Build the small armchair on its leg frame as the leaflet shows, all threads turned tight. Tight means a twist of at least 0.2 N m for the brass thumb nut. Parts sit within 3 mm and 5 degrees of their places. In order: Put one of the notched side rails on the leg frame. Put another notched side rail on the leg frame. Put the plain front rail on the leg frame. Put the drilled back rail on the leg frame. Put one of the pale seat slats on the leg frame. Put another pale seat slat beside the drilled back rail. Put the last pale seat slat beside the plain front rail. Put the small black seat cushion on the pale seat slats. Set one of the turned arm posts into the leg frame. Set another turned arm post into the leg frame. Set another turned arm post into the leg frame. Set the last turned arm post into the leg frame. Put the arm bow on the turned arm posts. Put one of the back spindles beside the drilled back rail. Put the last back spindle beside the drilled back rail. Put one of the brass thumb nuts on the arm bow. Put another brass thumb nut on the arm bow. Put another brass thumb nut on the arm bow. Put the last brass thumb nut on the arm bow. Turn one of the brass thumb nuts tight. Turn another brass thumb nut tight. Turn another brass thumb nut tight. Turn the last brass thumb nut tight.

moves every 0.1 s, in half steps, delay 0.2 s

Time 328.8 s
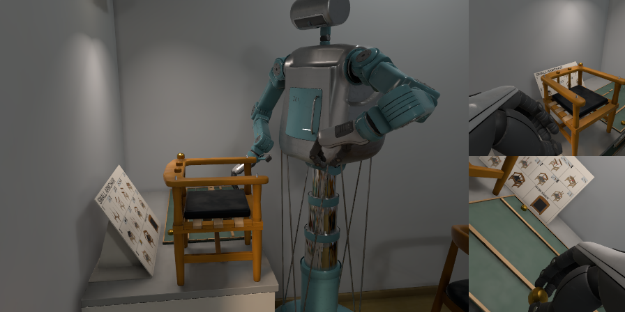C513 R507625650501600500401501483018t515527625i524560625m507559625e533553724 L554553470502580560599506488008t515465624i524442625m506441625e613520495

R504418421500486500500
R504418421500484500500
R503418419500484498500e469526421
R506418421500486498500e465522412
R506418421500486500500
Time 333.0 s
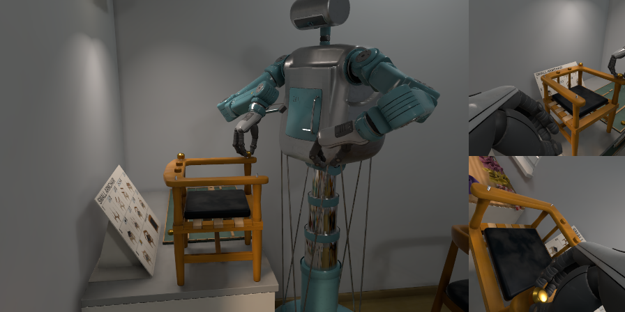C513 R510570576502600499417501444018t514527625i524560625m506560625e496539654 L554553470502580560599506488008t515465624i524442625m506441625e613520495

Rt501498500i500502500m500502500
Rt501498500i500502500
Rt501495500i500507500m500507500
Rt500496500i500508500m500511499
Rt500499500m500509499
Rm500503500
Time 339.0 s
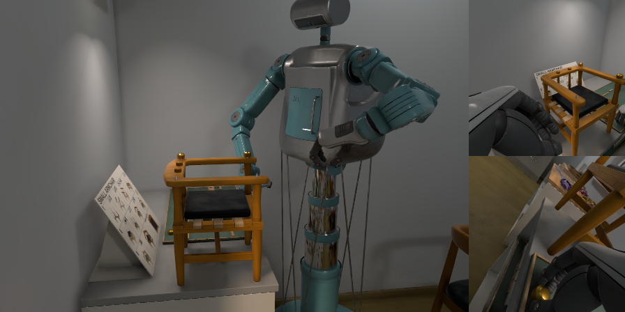C513 R513651604500600500481500402017t515531625i524562626m506564625e508557683 L554553470502580560599506488008t515465624i524442625m506441625e613520495

R499412502500502500500e458456531
R499396502500504500500e455448529
R498388500500508498500
R499386496500512498500
R498386492500516500500
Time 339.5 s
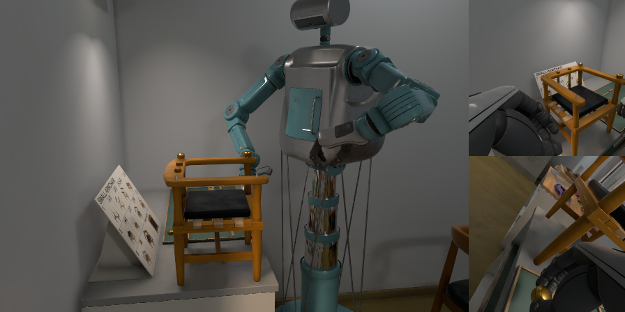C513 R513634605499600500480500402017t515531625i524562626m506564625e501549689 L554553470502580561599506488008t515465624i524442625m506441625e613520495

R497386488502520500500e478468503
R496388484502524500500e477470491
R496388484500526500500e477472483
R496388484500528500500e478474476
R496388482500528500500e477474464
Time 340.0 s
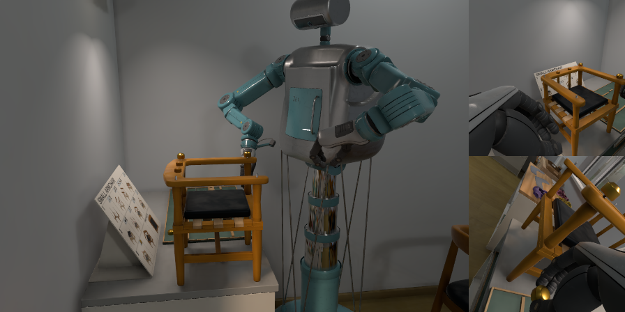C513 R512604603500600500464500407017t515531625i524562626m506564625e495539692 L554553470502580561599506488008t515465624i524442625m506441625e613520495

R494390477500528500500e478474450
R493392469500530500500e478472433
R489398453502532500500
R485410438502532500500
R479426421500534500500t500514496
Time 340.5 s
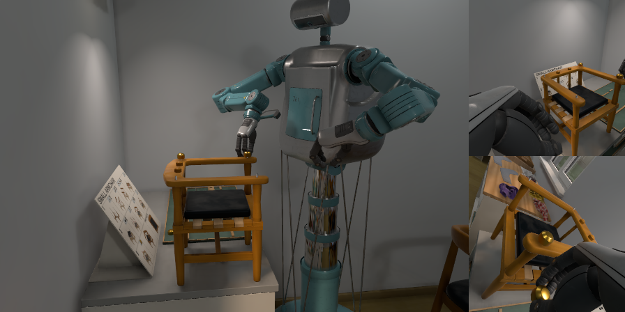C513 R511578598500600499444499417017t515531625i524562626m506564625e489532682 L554553470502580560599506488008t515465624i524442625m506441625e613520495

R476442407500534502500
R474462397500532502500e513458388
R473478393500530500500e518450395
R470490392500528500500e530462400
R471498394498526500500e538464407
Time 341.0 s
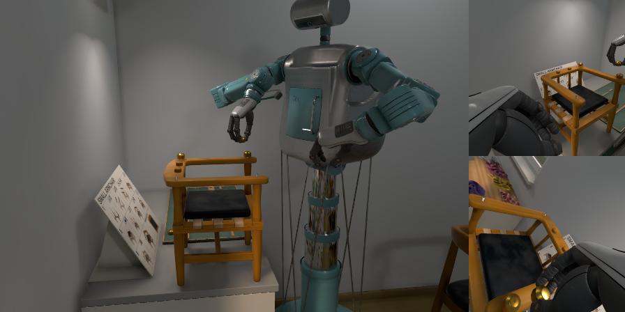C513 R505557576500600501420500440017t514531625i524562626m506564625e489525653 L554553470502580560599506488008t515465624i524442625m506441625e613520495

R476502409499522502500e535454422
R480502431499516502500e529452440
R487502462498510500500e517470467
R493500487
hold
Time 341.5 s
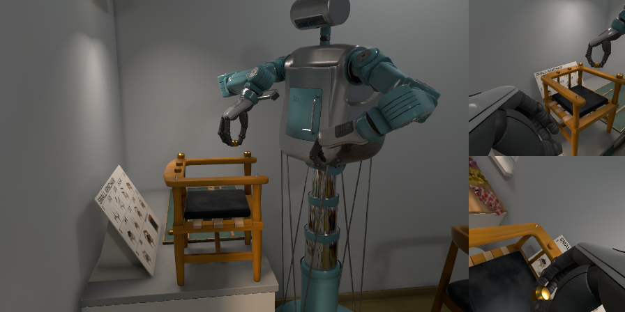C513 R499556551500600501409501459017t514531625i524562626m506564625e498513630 L554553470502580560599506488008t515465624i524442625m506441625e613520495

R498502500499498502500
R500502500
hold
B502504505
B507513519
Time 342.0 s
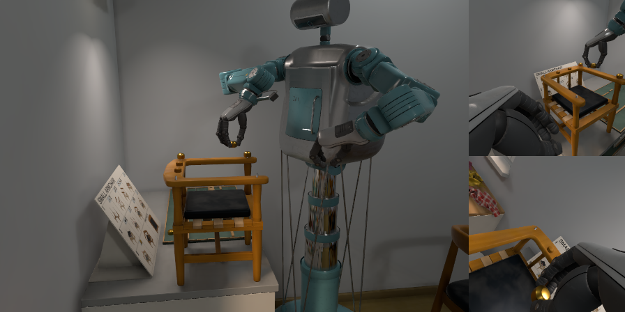C513 R498556549500600500408500460017t514531625i524562626m506564625e498511629 L554553470502580560599506488008t515465624i524442625m506441625e613520495

B512525537
B516534550
B517536553
B514530545
B509519528
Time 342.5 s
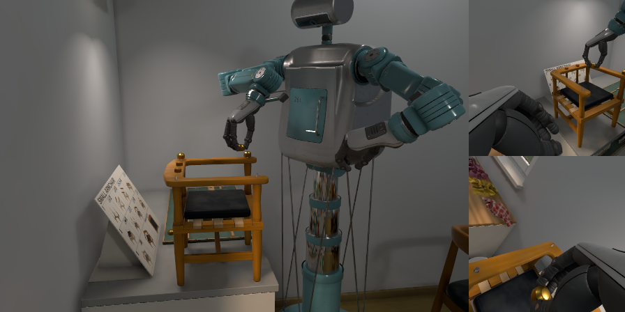C513 R506556531500600500413500451017t514531625i524562626m506564625e498512610 L570553457496580560600506498008t515465624i524442625m506441625e626520488

hold
hold
hold
hold
hold
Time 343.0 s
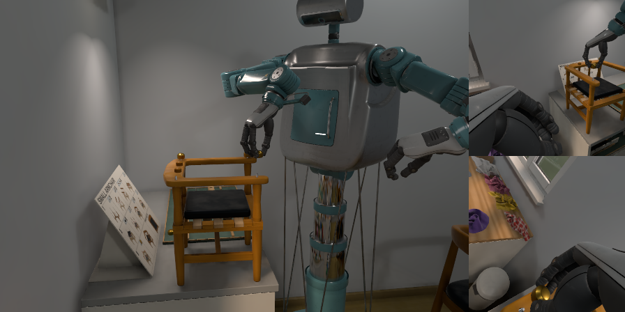C513 R516556513500600500418500443017t514531625i524562626m506564625e501511592 L586553446491580560600507507008t515465624i524442625m506441625e639520482

hold
hold
hold
hold
hold
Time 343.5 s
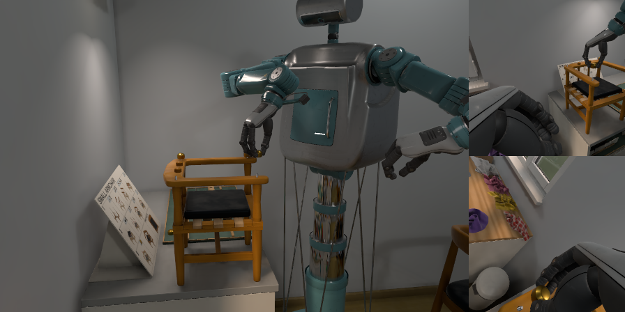C513 R516556514500600500417500444017t514531625i524562626m506564625e501512592 L585553446491580560600506507008t515465624i524442625m506441625e639520482

R500522502
R500546502
R500556502500502498500
R500548502
R500530502
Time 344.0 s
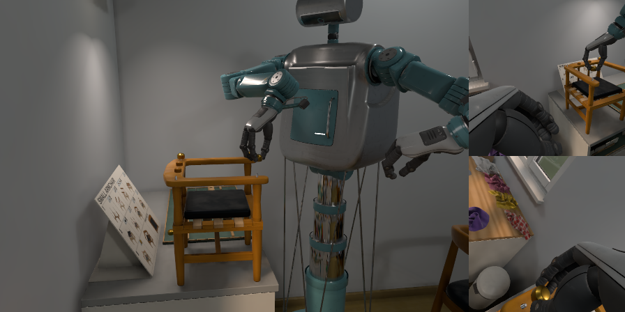C513 R516561514500600500418500443017t514531625i524562626m506564625e501514593 L585553446491580560600506507008t515465624i524442625m506441625e639520482

hold
R500500500
hold
hold
hold
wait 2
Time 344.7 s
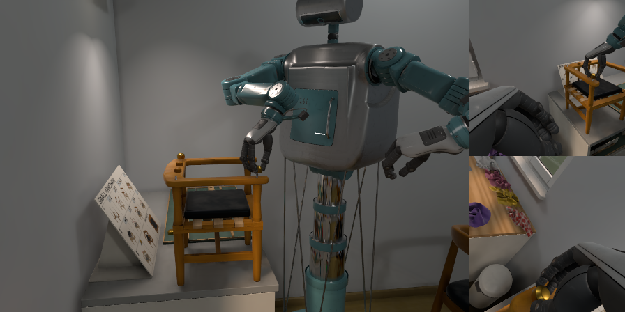C513 R516568514500600500417500444017t514531625i524562626m506564625e501518593 L585553446491580560600506507008t515465624i524442625m506441625e639520482

R498500500
hold
hold
Rt501513496i499492497m501493497
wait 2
R502502500500500502500
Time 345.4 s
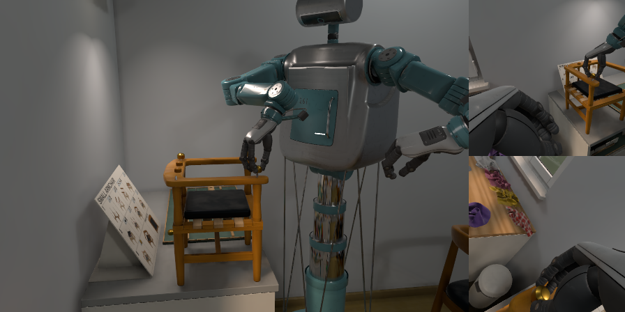C513 R516568514500600500417500444017t514531625i524562625m506564625e501518593 L585553446491580560600506507008t515465624i524442625m506441625e639520482

R502506501
R502508501
R500508500
R500508500
R500508500
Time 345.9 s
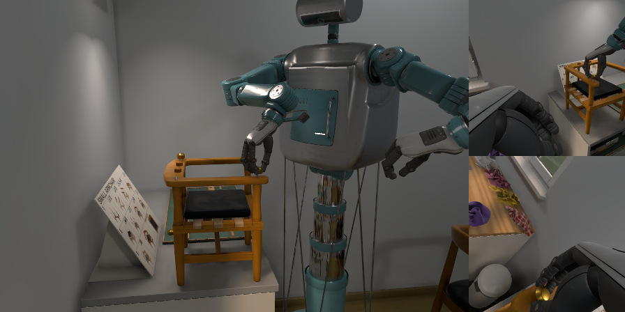C513 R516569514500600500417500444017t514530625i524561625m507564625e502518593 L585553446491580560600506507008t515465624i524442625m506441625e639520482

R500508500
hold
Rt502514496i499494498m499495498
hold
hold
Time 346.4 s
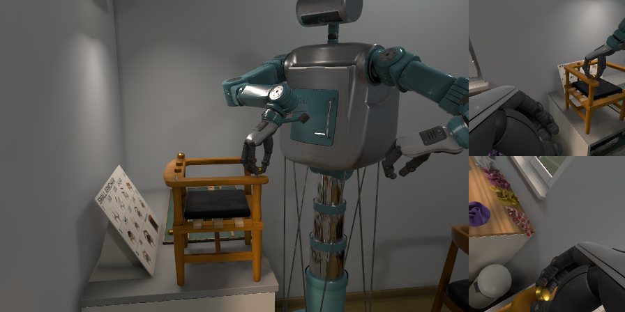C513 R516569514499600500417499444017t514530625i524561625m507563624e502519593 L585553446491580560600506507008t515465624i524442625m506441625e639520482

R496504499
R493502497
R495502497
R501502496
R505500495
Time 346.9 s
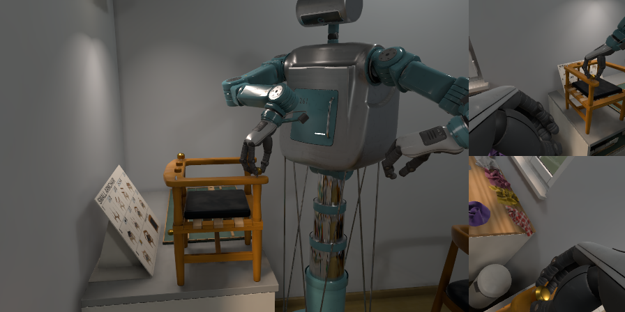C513 R515569514499600500417500444017t514530624i524561625m506564624e502519593 L585553446491580560600506507008t515465624i524442625m506441625e639520482

R507500496
R508500500500500500500
R509500502
R507500504
R506500507
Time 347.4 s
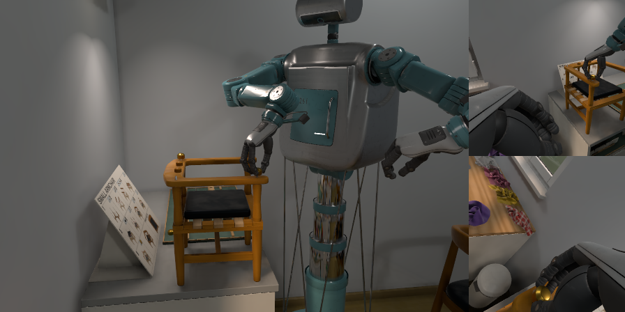C513 R516570514499600500417500445017t513531624i524561625m506564624e502519593 L585553446491580560600506507008t515465624i524442625m506441625e639520482

R501500506
R499500504
R497500503
R496500501
R495500497
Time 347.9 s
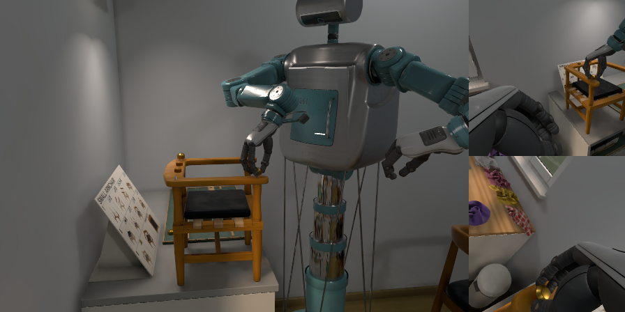C513 R516569515499600500417499444017t514532624i524562625m506565625e502519593 L585553446491580560600506507008t515465624i524442625m506441625e639520482

R497500495
R501500498
R504500499
R504502499e500494498
R502504500
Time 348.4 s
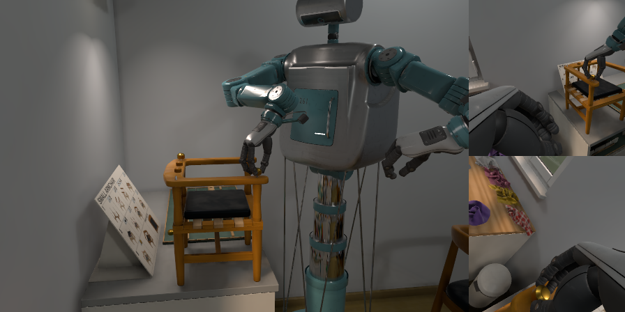C513 R515570514500600500417500444017t515531624i524562625m506564625e502519593 L585553446491580560600506507008t515465624i524442625m506441625e639520482

hold
hold
hold
R502502500
R502504500t502510498i499495499m500495499
Rt501503500i500498500m500498500
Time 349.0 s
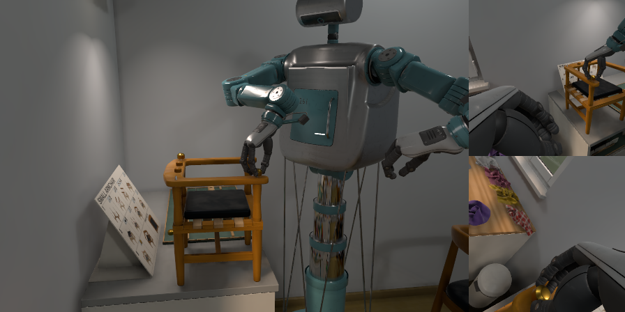C513 R516570514499600500417500444017t514531624i524562625m506565625e502519593 L585553446491580560600506507008t515465624i524442625m506441625e639520482

Rt500499500i500501500m500500499
Rt500499500i500501500m500501500
Rt500498500i500502500m500502500
Rt501498500i500503500m500502500
Rt501494500i500506500m500505500
Ri500506500m500506500
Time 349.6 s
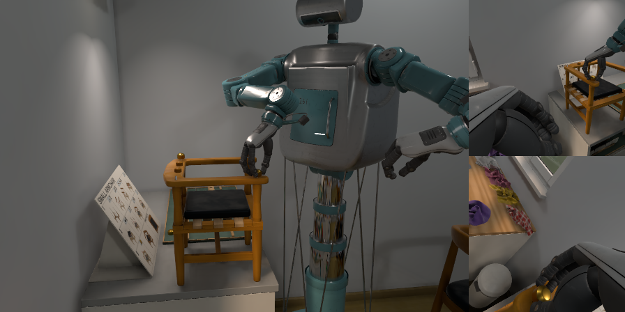C513 R516571514499600500417500444021t514529625i524563625m506567625e502519593 L585553446491580560600506507008t515465624i524442625m506441625e639520482

Rm500504500
Rm501500500
Ri499501500
Rm500498500
hold
R500498500
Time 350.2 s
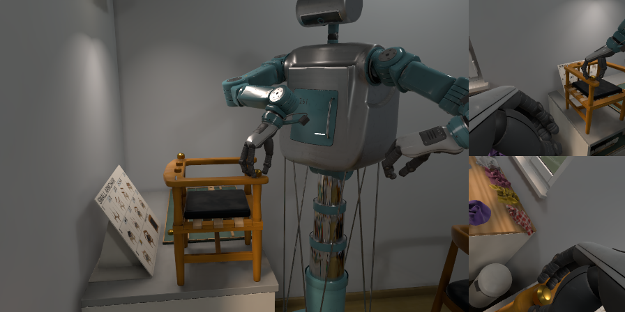C513 R516571514500600500417500444033t515523625i524570625m507572625e502519593 L585553446491580560600506507008t515465624i524442625m506441625e639520482

R500492500
R499472502
R493452506500498500500t500498500i500501500m500501500
R475444524500490500500
R454450548500482500500
R434462569500476500500e422480586
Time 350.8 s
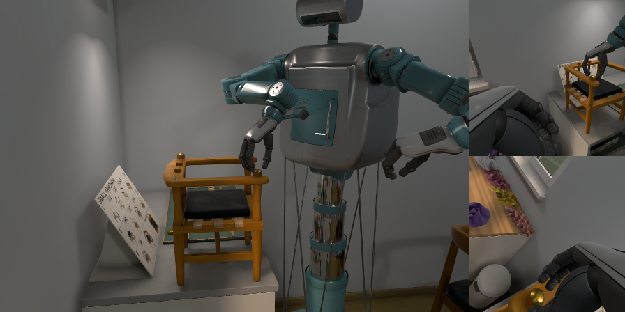C513 R516567514500600500417500444032t515523625i523571625m506571625e501516593 L585553446491580560600506507008t515465624i524442625m506441625e639520482

R424474580500472500500e422480603
R421478582502470500500t501500500e428480614
R424482580502470500500
R436484569502474500500
R451488553500480500500
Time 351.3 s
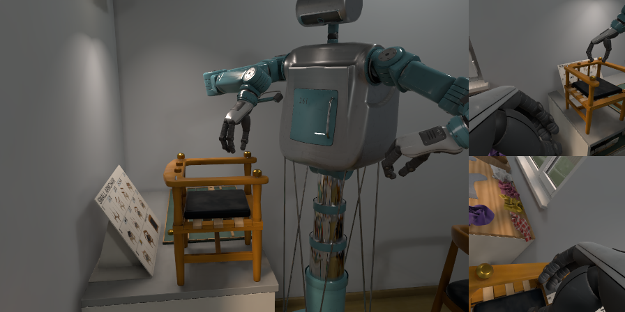C513 R499556532499600500431499427035t515521625i524571625m506572625e482511615 L585553446491580560600507507008t515465624i524442625m506441625e638520482

R472492527
hold
hold
hold
hold
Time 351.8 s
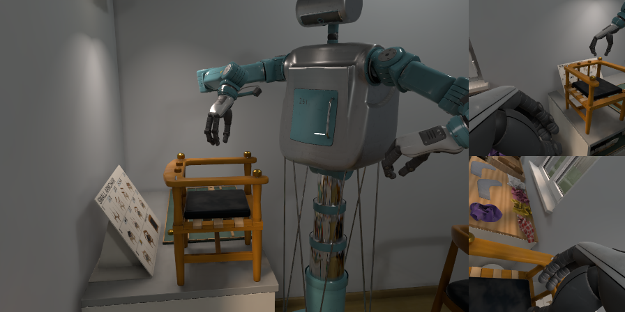C513 R488553543499600500443499418035t515522625i524571625m506572625e476510632 L585553446491580560600506507008t515465624i524442625m506441625e639520482

R500504502 L500502500
R500514500e502532500 L500514500e496520501
R500528500e503564497 L500528500e494542501
R500542500501500498500e505582497 L498542500e492556502
R500552498e505582497 L498550499e492558502
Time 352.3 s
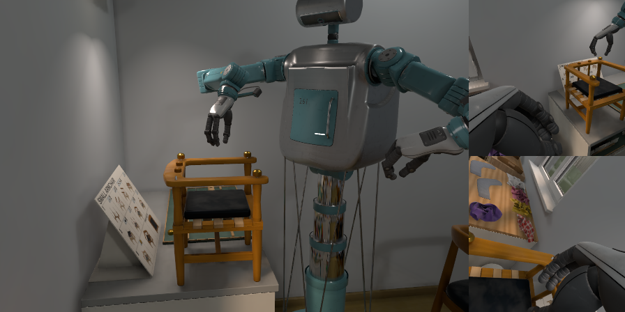C513 R488554543499600500442499418035t515522625i524571625m506572625e476512632 L585554446491580560600507507008t515465624i524442625m506441625e638521482

R500554498e505580497 L500554500e492558502
R500546500e503568497 L500546500e496552501
R500540500e501560498 L500540500e498548499
R500540500e501558496 L500540500e500546498
R500542500e501560496 L500542500e498548499
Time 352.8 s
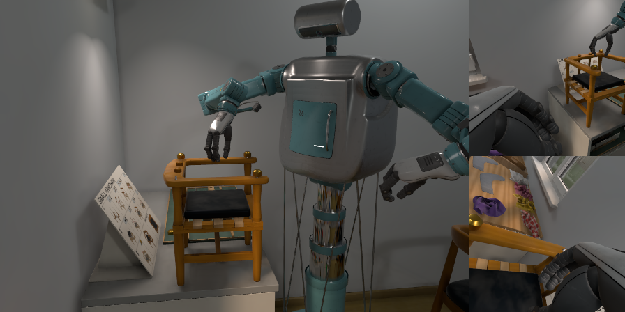C513 R488567543500600500442500418035t515522625i524571625m506572625e478533631 L585567446491580560600507507008t515465624i524442625m506441625e636536482

R500538500e501558496 L500538500e500548498
R500540500e501560496 L500540500e500550498
R500542500e501562494 L500542500e498550499
R500542500e503562493 L500542500e498550499
R500540500e503562493 L500540500e498550500
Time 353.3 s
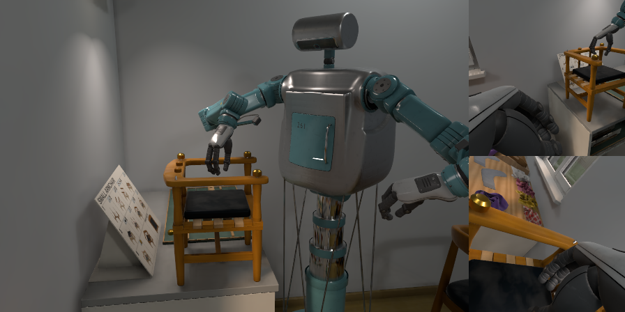C513 R488577543500600500442500418035t515522625i524571625m506572625e478548630 L585578446491580560600506507008t515465624i524442625m506441625e636548482

R500538500e504564491 L500536502e498550499
R502528500e504562489 L500528502e500548498
R502514500e505546488 L500516500e498534499
Re504524493 L500504500e498516499
R500500502
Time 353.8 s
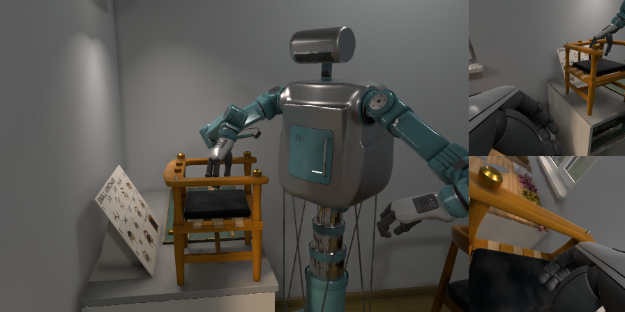C513 R488587543500600500442500418035t515522625i524571625m506572625e479565627 L585587446491580560600506507008t515465624i524442625m506441625e636562482

hold
hold
hold
R500474500
R498444500
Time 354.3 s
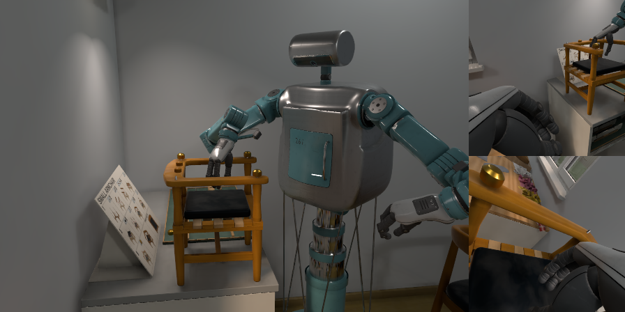C513 R488587543500600500442500418035t515522625i524571625m506572625e479568627 L585588446491580560600507507008t515465624i524442625m506441625e636564482

R497416503500498500500
R490404509500496500500
R475404526500494502500e474436510
R459416545500490500500e469434542
R442436561500486500500e471454569
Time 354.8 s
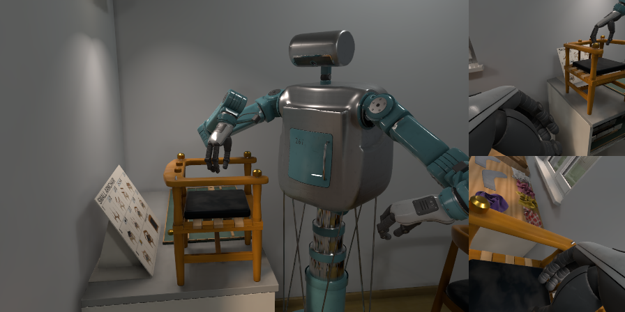C513 R487572544500600500444500417035t515522625i524571625m506572625e477560623 L585588446491580560600506507008t515465624i524442625m506441625e636564482

R433456571500484500500
R427468575500484500500
R426470577500484500500
R426474577500482500500
R426478577500482500500
